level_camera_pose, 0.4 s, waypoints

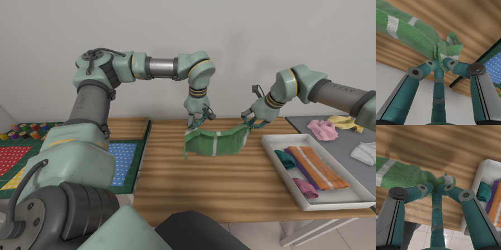R 266 370 462, -8 91 40, 97 17 -20, 3, tips 0 -19 146, 6 1 145, -4 -1 144. L 32 367 458, -1 99 14, -51 12 -85, 2, tips 0 17 147, 4 -1 148, -6 -2 149. Base. Head 37 39. Camera 1441, 0 63 77, 100 0 0
R566592366492591540597517480003t500500500i500500500m500500500 L508592364499599514449512415002t500500500i500500500m500500500 B500500500 E500500

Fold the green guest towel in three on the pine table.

R562593368491591540597518481010t500514492i480491485m519492486 L502594367500599515445513418019t500482491i474514479m528515478
